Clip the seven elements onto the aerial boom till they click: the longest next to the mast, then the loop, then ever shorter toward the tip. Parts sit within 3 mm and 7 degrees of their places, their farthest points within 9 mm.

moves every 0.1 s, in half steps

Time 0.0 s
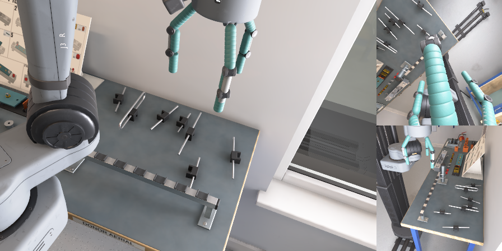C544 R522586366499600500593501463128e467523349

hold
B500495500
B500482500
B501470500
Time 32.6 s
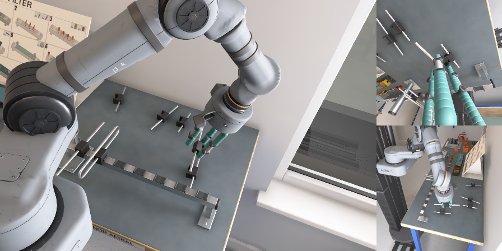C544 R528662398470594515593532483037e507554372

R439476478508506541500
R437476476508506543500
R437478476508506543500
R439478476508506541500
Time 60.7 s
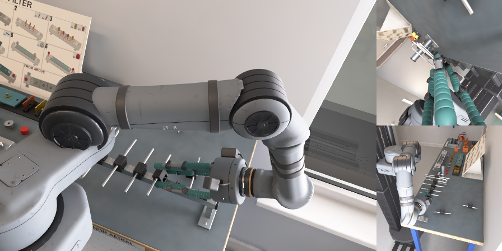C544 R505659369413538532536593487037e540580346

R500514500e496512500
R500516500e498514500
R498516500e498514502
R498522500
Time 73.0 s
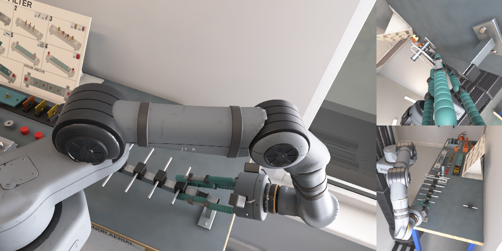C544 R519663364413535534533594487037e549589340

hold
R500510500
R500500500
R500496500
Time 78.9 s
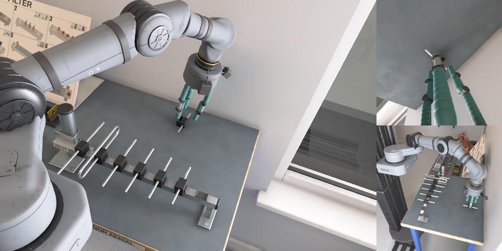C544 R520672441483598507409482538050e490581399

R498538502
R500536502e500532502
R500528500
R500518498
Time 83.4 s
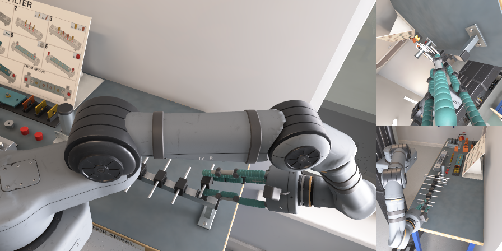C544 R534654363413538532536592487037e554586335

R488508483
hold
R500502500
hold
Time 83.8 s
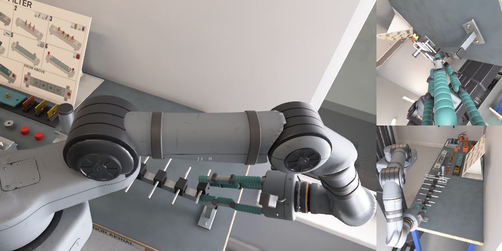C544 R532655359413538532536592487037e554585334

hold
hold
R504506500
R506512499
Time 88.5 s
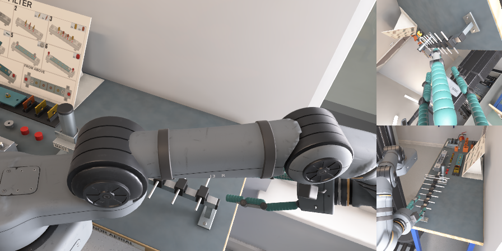C544 R544639355414539532536592487070e557582327

hold
hold
hold
hold
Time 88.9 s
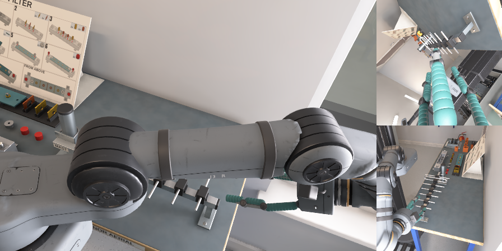C544 R544640355414538532536592487070e557582327

hold
hold
hold
hold
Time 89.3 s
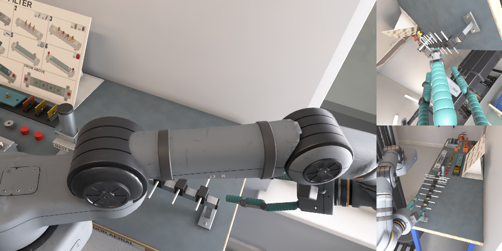C544 R544640355414538532536592487070e557582327

done
